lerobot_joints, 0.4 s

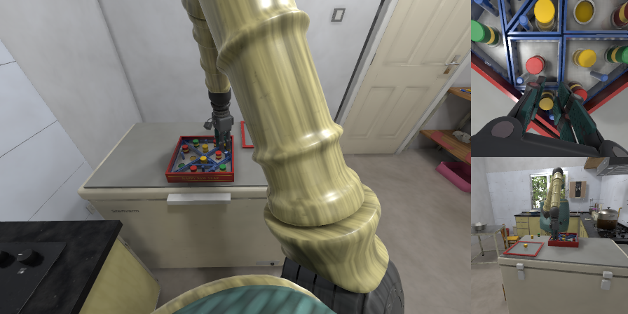R joints 147 1 -28 113 22 -39 -118, 633 -459 914, 0 0 -100, 97 -23 0, 25. Torso joints 528. Base. Head -43 40. Camera 113 -58 1387, 56 -52 -64, -68 -74 0
{"j1.pos": 147.4, "j2.pos": 1.2, "j3.pos": -27.7, "j4.pos": 112.9, "j5.pos": 21.7, "j6.pos": -39.1, "j7.pos": -117.9, "grip.pos": 23, "t1.pos": 528.4, "forward.pos": 0.0, "left.pos": 0.0, "turn_left.pos": 0.0, "pan.pos": -42.5, "tilt.pos": 39.9}

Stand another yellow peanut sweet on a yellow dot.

{"j1.pos": 147.4, "j2.pos": 1.2, "j3.pos": -27.7, "j4.pos": 113.0, "j5.pos": 21.7, "j6.pos": -39.1, "j7.pos": -118.0, "grip.pos": 36, "t1.pos": 528.4, "forward.pos": 0.0, "left.pos": 0.0, "turn_left.pos": 0.0, "pan.pos": -42.5, "tilt.pos": 39.9}
